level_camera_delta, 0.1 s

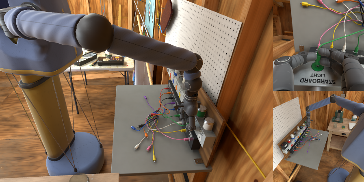R 279 669 697, 7 100 1, -8 -1 100, 4, tips 0 -16 158, 15 9 160, -15 14 159. Base. Camera 837, 1 54 84, 100 -1 0

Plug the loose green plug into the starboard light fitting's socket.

R512498501500500499496t500518488i500484490m500484492 B500500500
